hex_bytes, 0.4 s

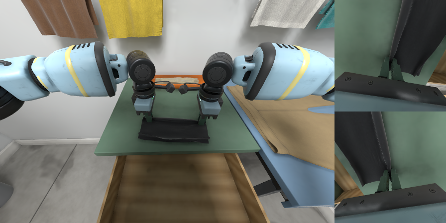R 133 338 285, 0 100 0, 5 0 100, 8. L -71 337 302, 1 100 1, -7 1 -100, 8. Base. Head 0 45. Camera 1153, 0 71 71, 100 0 0

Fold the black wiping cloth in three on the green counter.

7FF7EE805805800804F5A8058128047EA8077FFF65800800800800800
